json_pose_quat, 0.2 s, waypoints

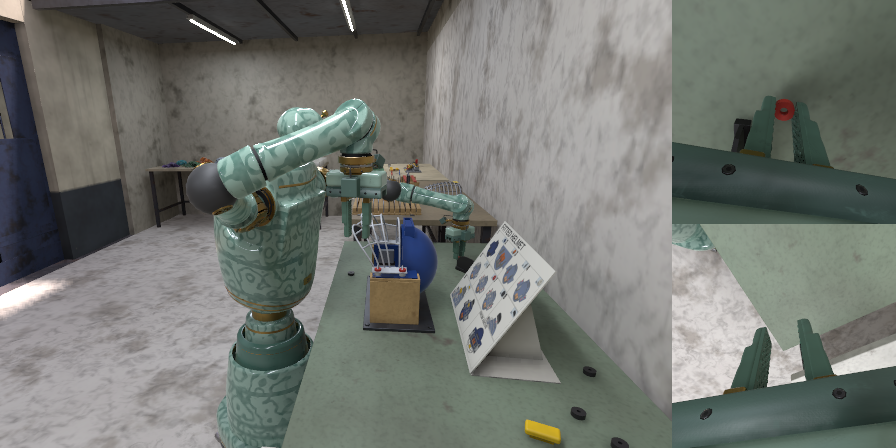R 454 -361 1116, 0 0 -100, 100 0 0, 27. L 608 480 797, 1 0 -100, 71 70 0, 18. Base. Camera 689 -1061 1327, -36 90 -26, 93 37 -2
{"right": {"position": [0.454, -0.361, 1.116], "rotation": [0.000, -0.707, -0.707, -0.003], "gripper": 0.027}, "left": {"position": [0.608, 0.480, 0.797], "rotation": [0.003, 0.386, 0.922, 0.001], "gripper": 0.018}, "base": [0.000, 0.000, 0.000]}

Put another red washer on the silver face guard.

{"left": {"position": [0.596, 0.464, 0.845], "rotation": [0.003, 0.415, 0.910, -0.003], "gripper": 0.000}}
